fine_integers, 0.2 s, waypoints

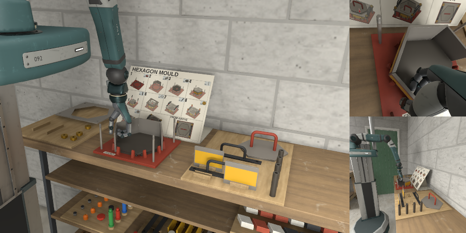R 20 483 75, -53 -28 -80, 70 38 -60, 7, tips 18 49 120, 23 70 98, 5 72 104. Base. Camera 545 -494 553, -25 90 -35, 96 27 3
2017,48348,7536,-13844,-23244,7753,716,1794,4901,11980,2302,7010,9810,501,7223,10417,0,0,0

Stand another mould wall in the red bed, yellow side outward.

1955,48294,7516,-13846,-23244,7757,1995,1594,3601,12380,2301,7110,9810,501,7369,10422,8,0,2
